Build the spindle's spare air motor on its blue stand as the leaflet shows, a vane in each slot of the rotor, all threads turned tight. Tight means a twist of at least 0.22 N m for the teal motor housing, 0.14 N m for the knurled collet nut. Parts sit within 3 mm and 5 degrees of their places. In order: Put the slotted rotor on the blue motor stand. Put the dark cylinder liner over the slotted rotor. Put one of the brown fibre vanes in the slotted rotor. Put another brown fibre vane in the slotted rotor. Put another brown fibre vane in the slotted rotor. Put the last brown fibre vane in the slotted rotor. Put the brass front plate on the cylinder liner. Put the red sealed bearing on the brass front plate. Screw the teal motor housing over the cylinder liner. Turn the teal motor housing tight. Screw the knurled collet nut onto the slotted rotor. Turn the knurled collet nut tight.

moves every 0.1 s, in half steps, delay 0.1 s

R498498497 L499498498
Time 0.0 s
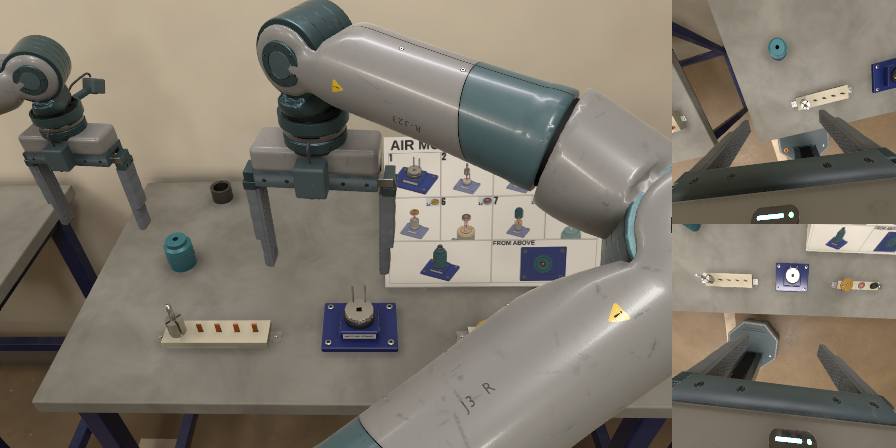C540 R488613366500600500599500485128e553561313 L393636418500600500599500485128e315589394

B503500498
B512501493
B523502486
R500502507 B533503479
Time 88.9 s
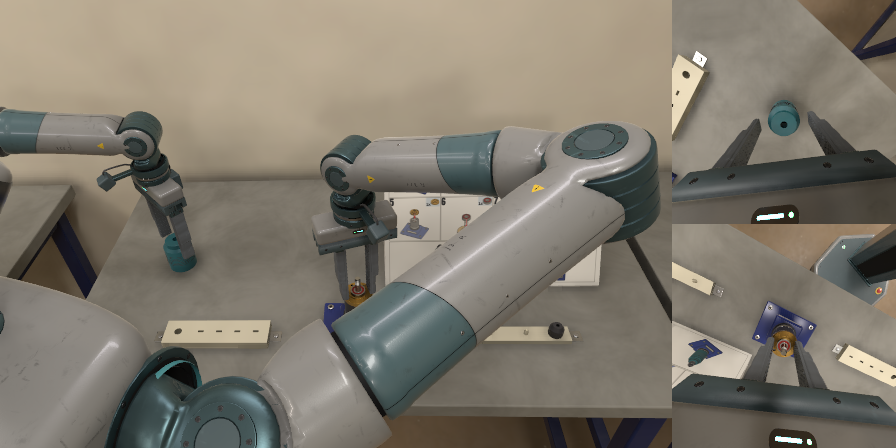C540 R497674410500600500404500473037e559581359 L400688459500600500432500573087e318607443

R499454498e498472489 L501536497
R499436498 L499524498
R499426498 L501512497
R498430497 L499504498500500500460
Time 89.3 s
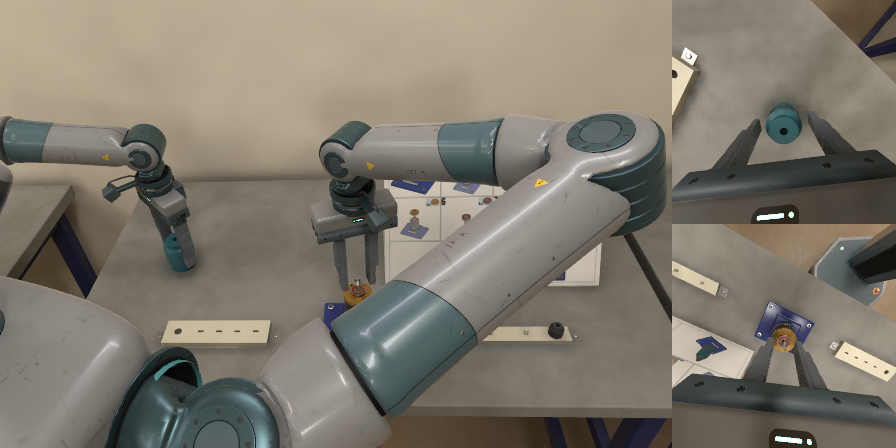C540 R496666410500600500404500473037e559576357 L401693459500600500432500573087e318610443

R498446497 L499500498500500500460
R499462498 L499498498500500500460
R499478498 L499498498500500500460
L501498497500500500490
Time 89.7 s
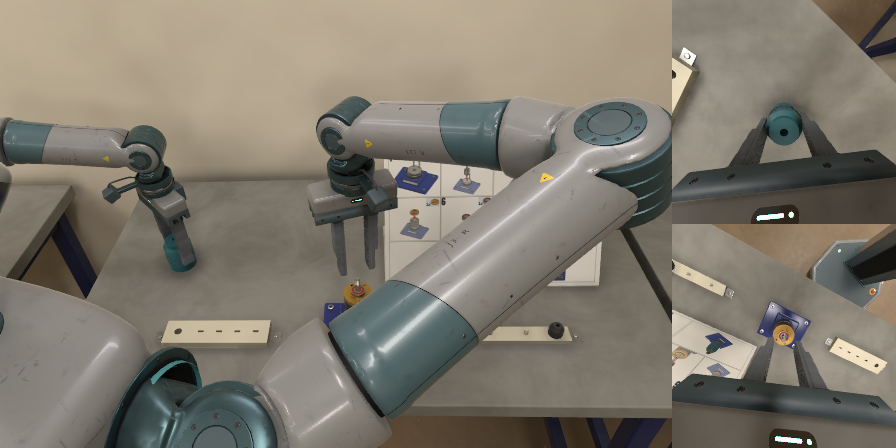C540 R496658410500600500404500473037e559573355 L400694459500600500432500573058e318610443

L501498497500500500490
L501498497500500500490
R501498497
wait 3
R512502497 L499486498
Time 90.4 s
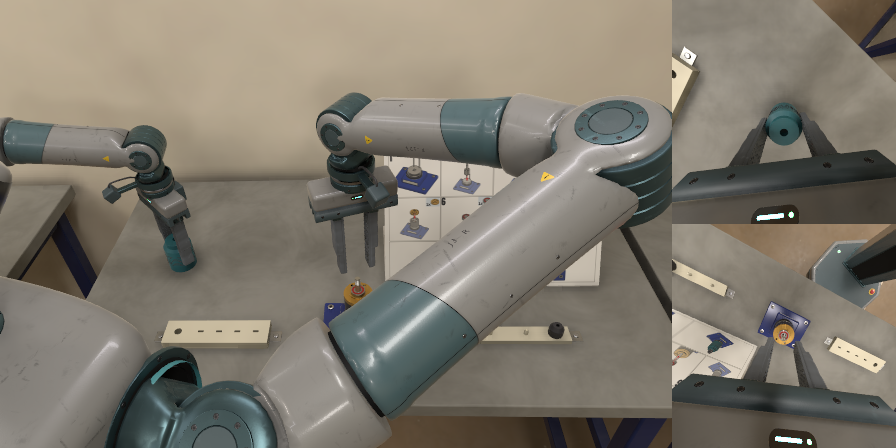C540 R496658410500600500404500473037e559572355 L401694458500600500432500573058e318610443

R527506495500498500500 L502472496
R556514493500492500500 L521450488502496499500
R584520490500488500500e539530447 L544436476500488500500e536464514
R613526487500480500500e547540430 L576430460500474500500
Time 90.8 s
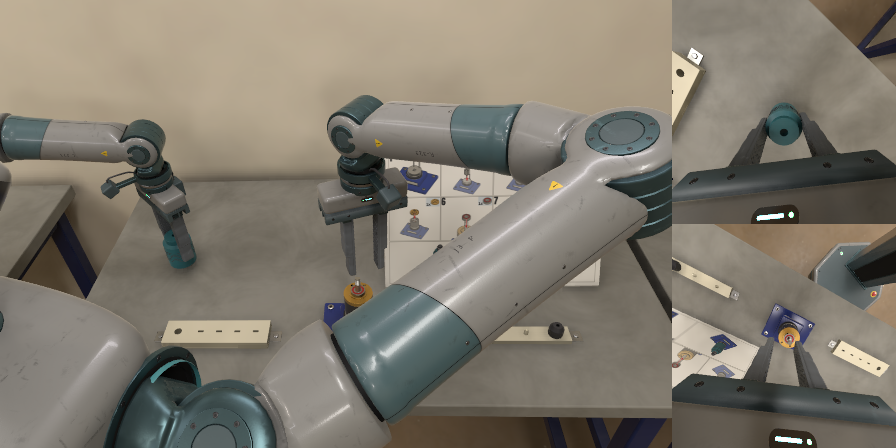C540 R504660409500600500405500470037e562575350 L403688457501600500430500571058e320607443

R635532485500474500500e550546420 L603436446500462500500
R646536484500470500500e551552412 L621442438500450500500
R650538484500466500503e544552416 L626446435500440500500
R649536485500464500500e536548423 L628446434500432500500
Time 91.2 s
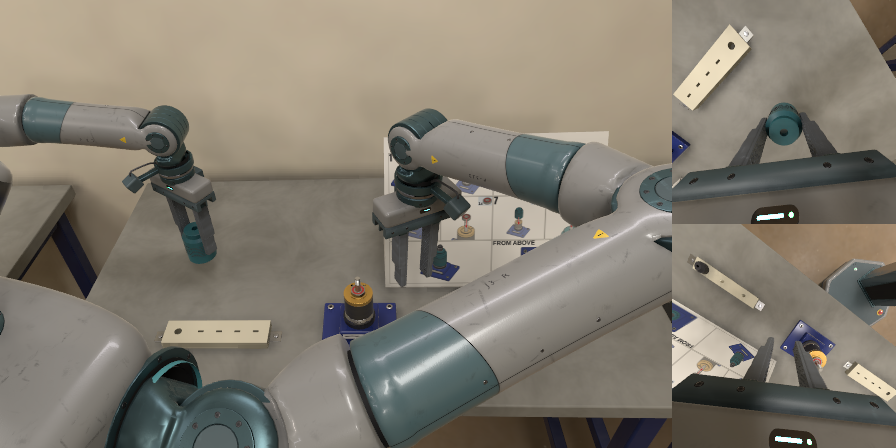C540 R527666407499600500411500455040e571583335 L421678448500600501414500551058e337601448

R649536485502462499500e528544430 L627446432500428500500
R649536485502460499500 L627446432500424500500
R649536485501460497500 L628446434499420498500
R649536485501462497500 L628446434499418498500
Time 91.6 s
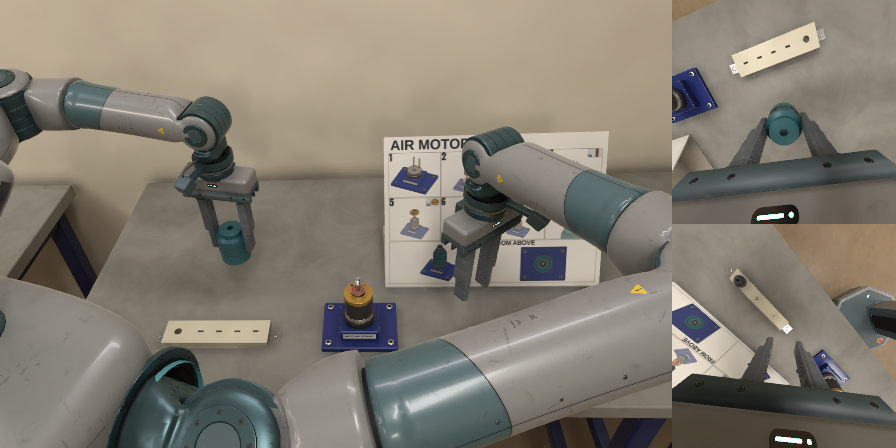C540 R552672405499600500423499437040e575591324 L442669437499600500401499511058e359595449

R647534486501464497500 L628446434501418497500
R640536485501468497500e507524480 L625448433501420497500
R629536487501472497500 L625448433502422499500
R598544489501478497500 L625448433499426498500
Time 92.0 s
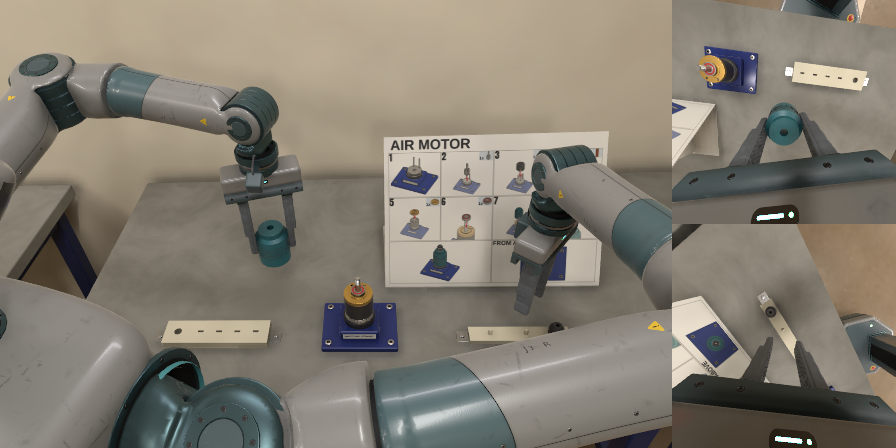C540 R575678402499600500436500423040e577596318 L464661427500600501406500466058e381588445

R568550493501484497500 L628452434499430498500
R536548495 L630462433501438497500
R515536498502494499500 L625476433502446499500
R503520501 L610502442502458499500
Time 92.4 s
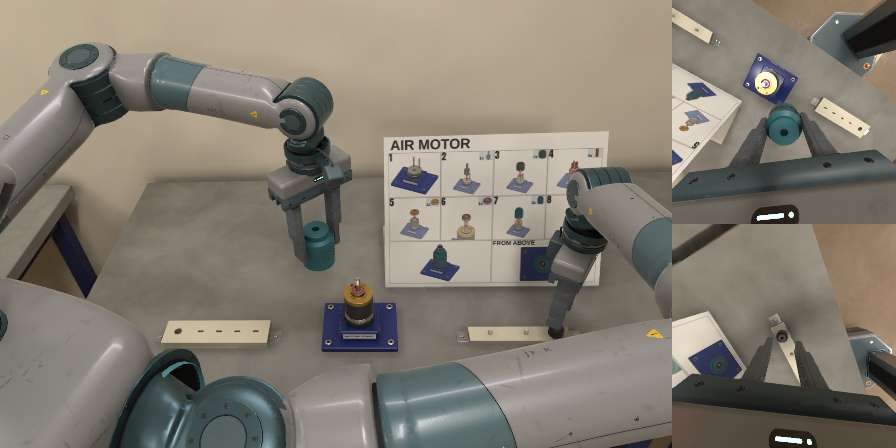C540 R584686401500600500442500419040e577599318 L485655416499600500425500434058e403583436

L587526454501470497500
L553548471
R496496500499500498500 L524558486
L506550494
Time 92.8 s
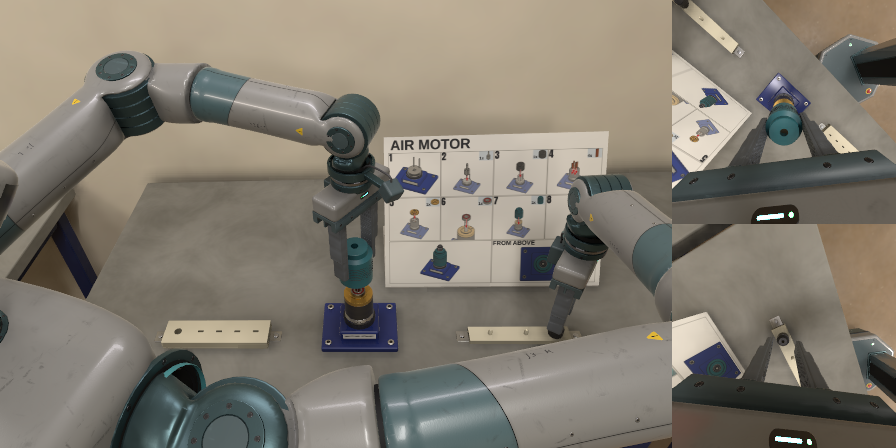C540 R585688402500600501442500418040e577599319 L497661410500600500434500425058e414586431

L499538498
L498522497500500500500
hold
hold
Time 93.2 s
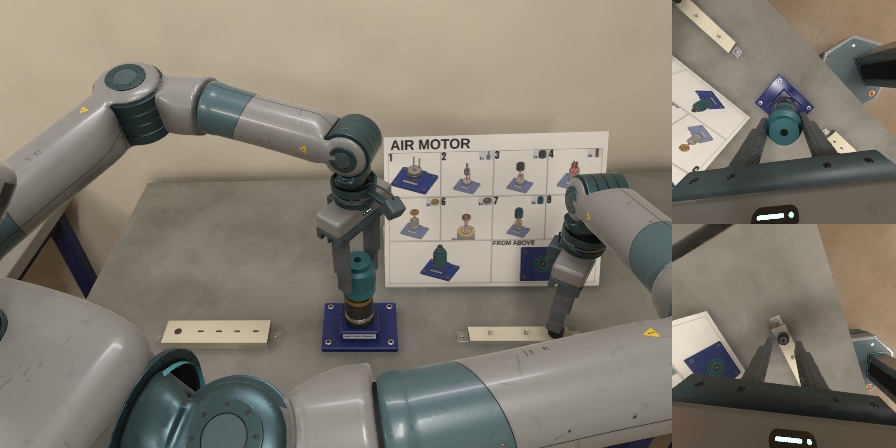C540 R584688402500600500442500418040e577599319 L497666410500600500434500425058e415589431

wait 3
L496496500
R496496498 L493496500
R495496499
hold
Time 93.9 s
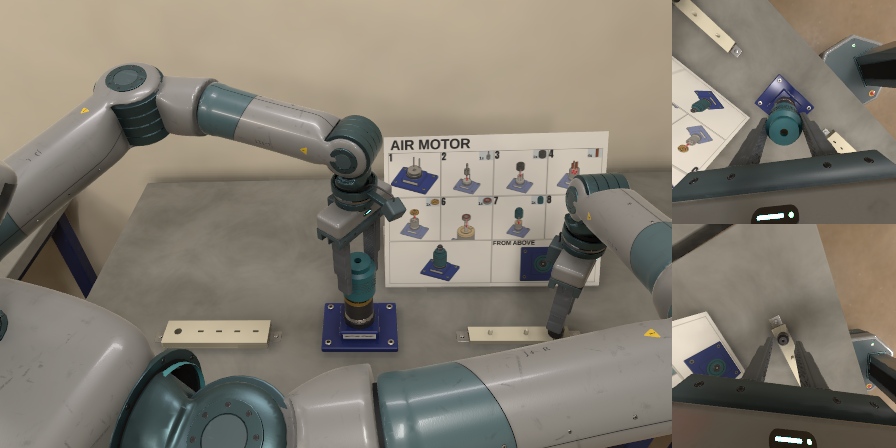C540 R584688402500600500442500418040e577599319 L497667410500600500434500425058e415589431

hold
hold
hold
L497500499
L497504499
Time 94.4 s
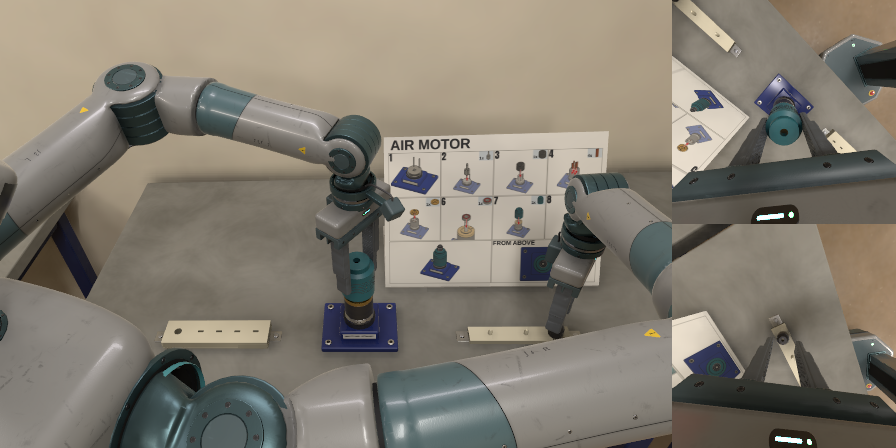C540 R584688402500600500442500418040e577599319 L497667410500600500434500425058e415589431

L497508499
L499510498
L498510497
L498510497
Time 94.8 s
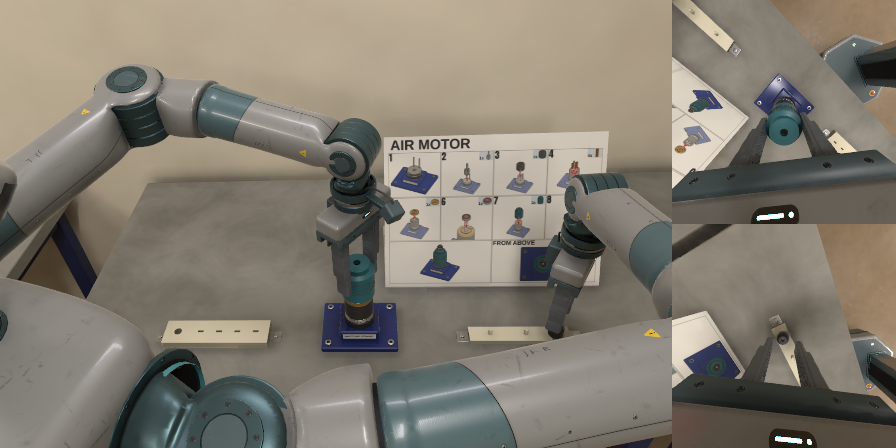C540 R584688402500600500442500418040e577599319 L497668410500600500434500425058e415591431

L496510498
L497498499
hold
hold
hold
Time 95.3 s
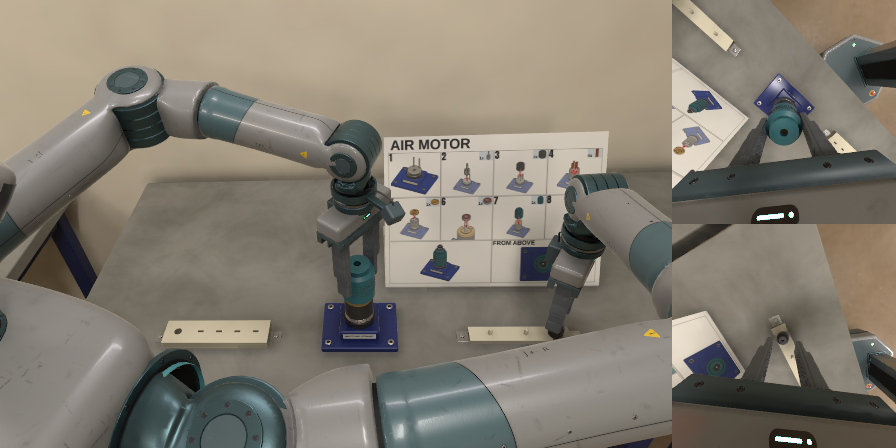C540 R584688402500600500442500418040e577599319 L497668410500600500434500425058e415591431

L496496498
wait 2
L497498499
hold
L496498500
L495498499
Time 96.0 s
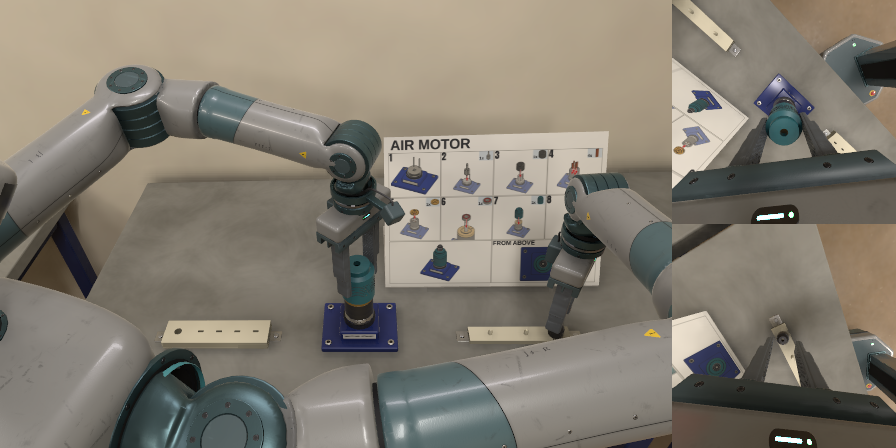C540 R584688402500600500442500418040e577599319 L497668410500600500434500425058e415591431

hold
L495498496
L497498495
L499498494
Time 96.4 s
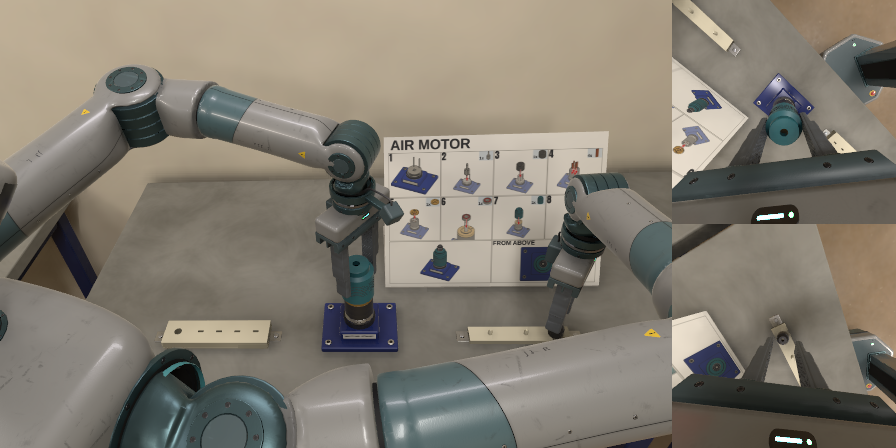C540 R584688402500600500442500418040e577599319 L496668410500600500434500425058e414590432

L500498496
L502498499
hold
L499498503
